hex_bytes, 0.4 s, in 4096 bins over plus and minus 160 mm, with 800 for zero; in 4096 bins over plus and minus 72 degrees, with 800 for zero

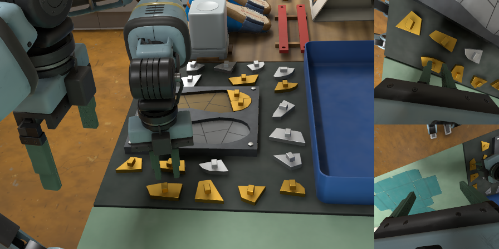R -180 396 499, 0 100 0, 23 0 97, 110. L -94 649 727, 0 100 0, 100 0 7, 23. Base. Camera 695, -5 60 80, 100 9 0

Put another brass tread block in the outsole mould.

8008008008008008000007797A18257FF8027F4C9B800800800
